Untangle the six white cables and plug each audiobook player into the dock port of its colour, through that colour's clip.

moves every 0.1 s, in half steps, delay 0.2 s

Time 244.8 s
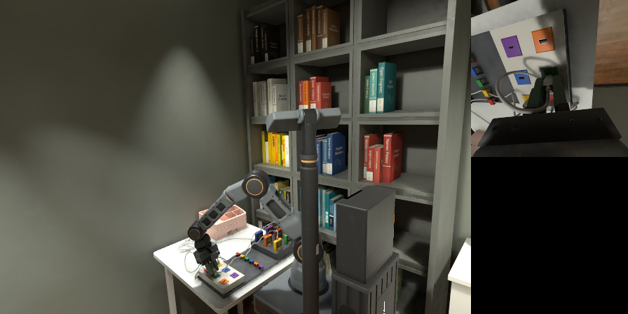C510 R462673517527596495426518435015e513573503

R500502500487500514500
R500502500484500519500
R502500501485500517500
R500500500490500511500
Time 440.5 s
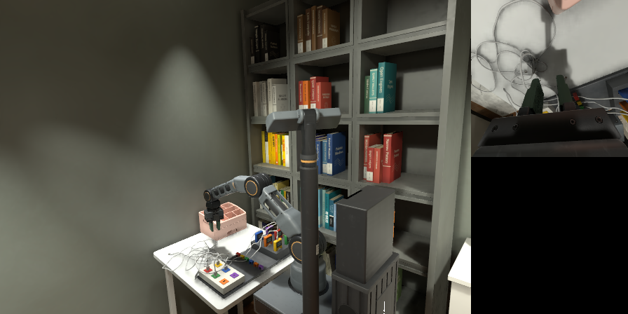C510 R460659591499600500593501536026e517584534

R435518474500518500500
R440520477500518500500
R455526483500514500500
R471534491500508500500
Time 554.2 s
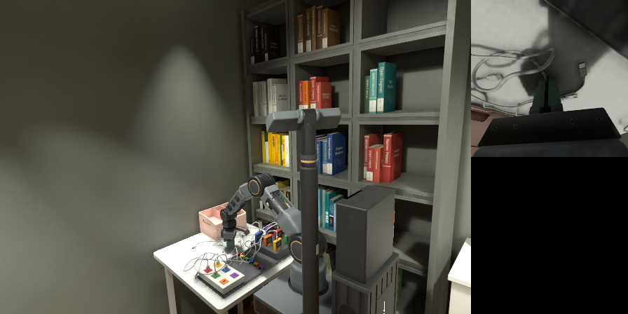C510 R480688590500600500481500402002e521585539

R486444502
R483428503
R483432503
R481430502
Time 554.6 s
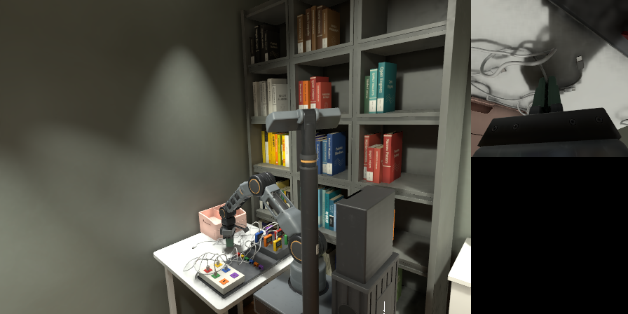C510 R478682591500600500481500402002e522583537

R483428499
R485424495
R485422495
R484424492
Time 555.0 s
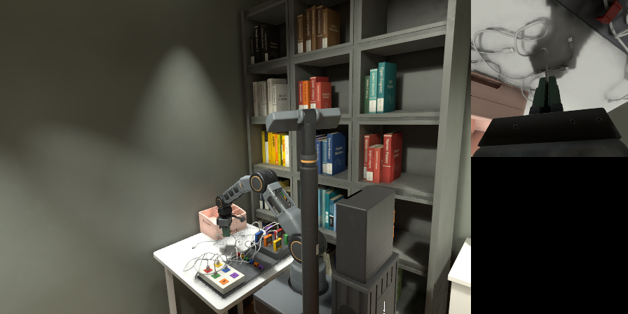C510 R475668591500600500481500402002e524579533

R484422492
R485424491
R485426493
R491454496
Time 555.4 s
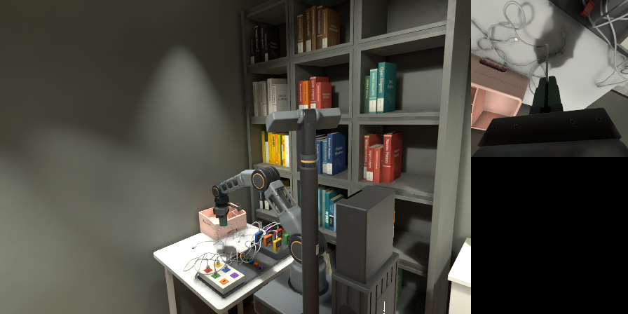C510 R471652589500600500481500402002e525575529

hold
hold
hold
hold
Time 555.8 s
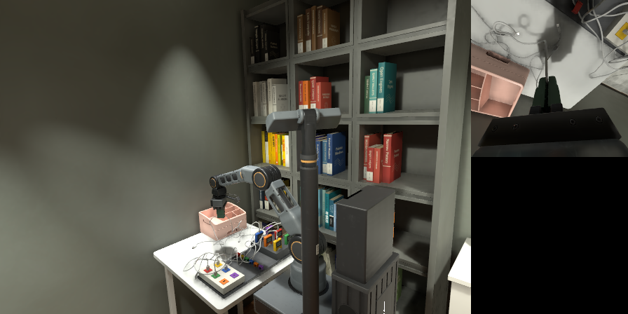C510 R469641588500600500481500402002e526574528

R500500500
hold
hold
hold
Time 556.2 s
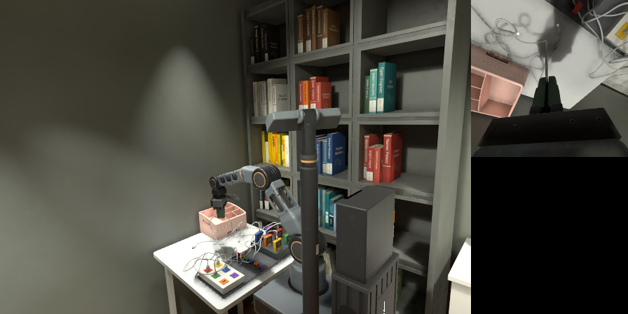C510 R469641588500600499481500402002e526574528

hold
hold
hold
hold
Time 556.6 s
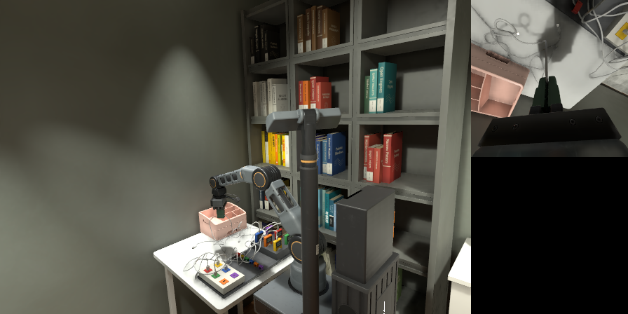C510 R469641588500600500481500402002e526574528

hold
hold
hold
hold
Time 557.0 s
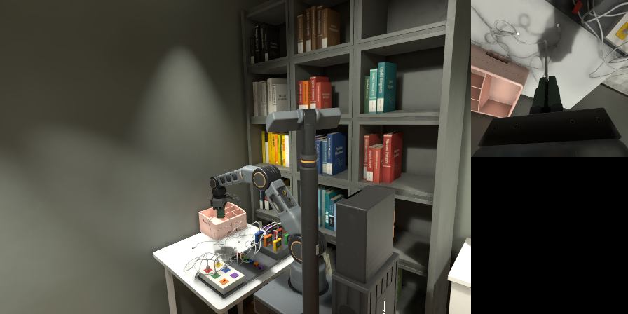C510 R469641588500600500481500402002e526574528

hold
hold
hold
hold
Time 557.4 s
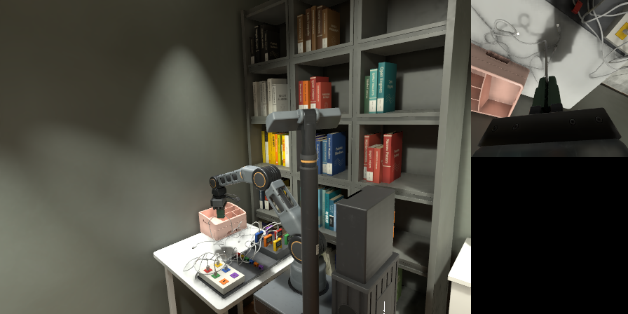C510 R469641588500600500481500402002e526574528

hold
hold
hold
hold
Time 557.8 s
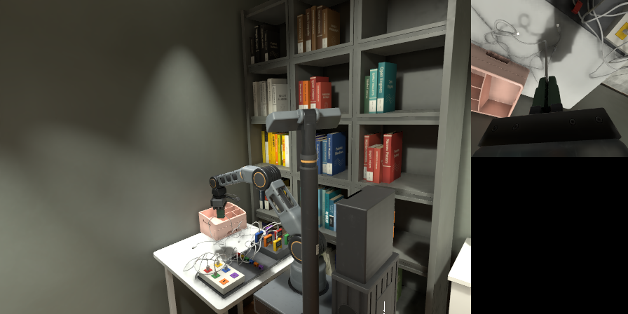C510 R469641588500600500481500402002e526574528

hold
hold
R492462498506500505500
R485422495512498512500
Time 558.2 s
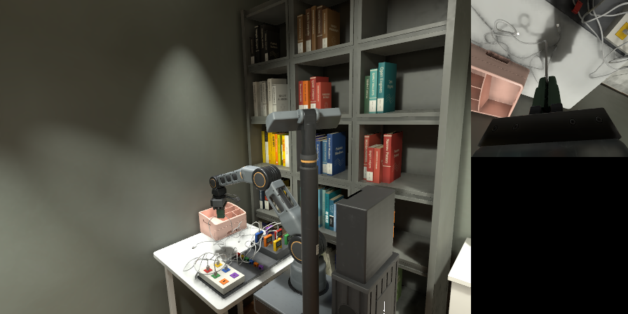C510 R469641588500600500481500402002e526574528

R481400493517496517500
R482404496516496514500
R479406497516496514500
R480404495517496517500
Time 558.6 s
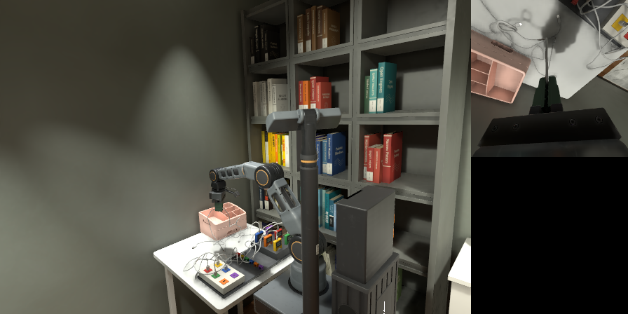C510 R467629587493600507482505402002e529570523

R478402494517496517500
R477404494517496517500
R475406493515496516500
R477404494517496517500
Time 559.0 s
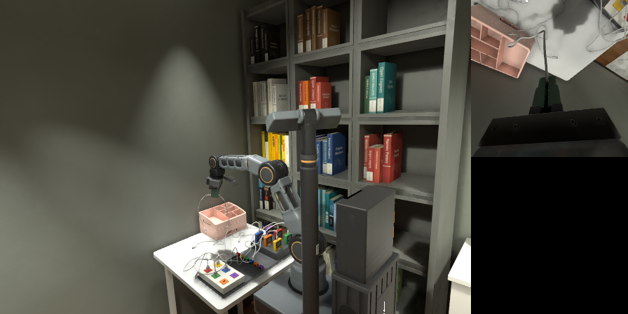C510 R462606586480596519484516403002e533566517

R474404495519494520500
R472406494523494526500
R477412494524496529500
R480426495523496526500
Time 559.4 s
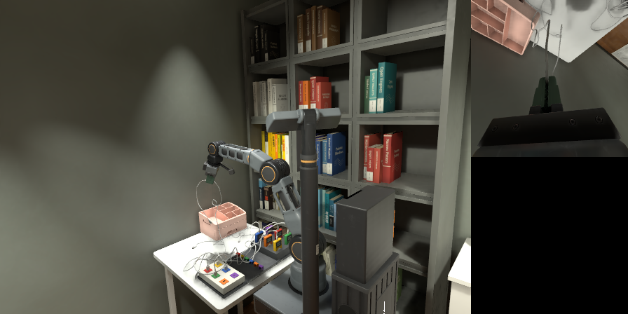C510 R458589585469591528484525404002e533565515

R486454498515498516500
R492478498
hold
hold
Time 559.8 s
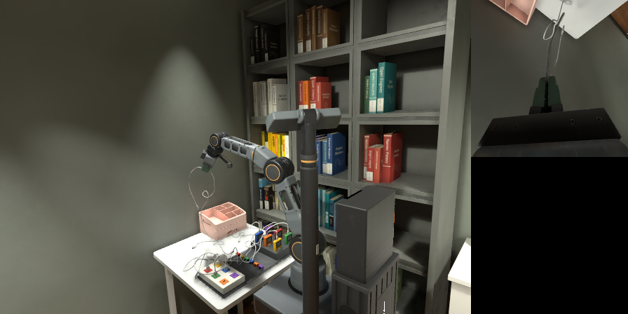C510 R453574584454579540482536408002e537562511

hold
hold
hold
hold
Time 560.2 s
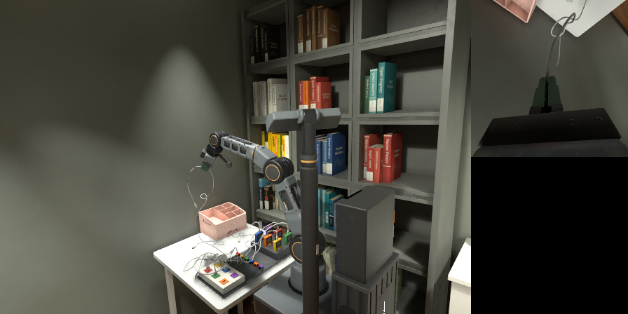C510 R453573584453579540481536408002e536563511

hold
hold
hold
hold
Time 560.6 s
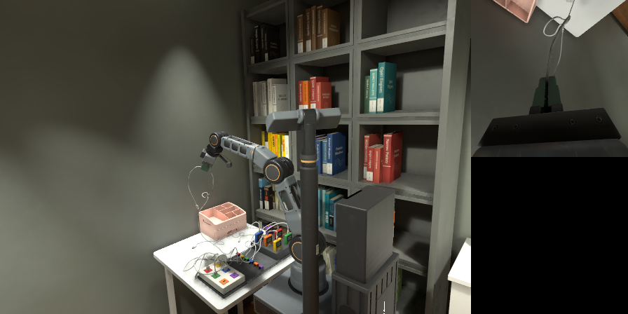C510 R453573584454579540481536408002e536563511

hold
hold
hold
hold
